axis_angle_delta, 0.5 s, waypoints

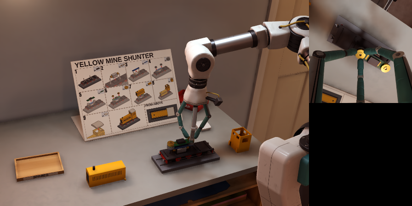R 484 -19 95, 0 0 -100, 13 99 0, 19, tips 0 -16 198, 14 8 199, -14 8 198. Camera -419 768 878, 72 -50 -48, -54 -84 5

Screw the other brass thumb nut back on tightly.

position: 0.0 0.0 0.8; rotation: 0.01 0.01 1.00 7.1; gripper: 1.7; thumb: 0.0 -0.1 0.0; index: 0.0 0.0 0.0; middle: -0.1 0.0 0.1
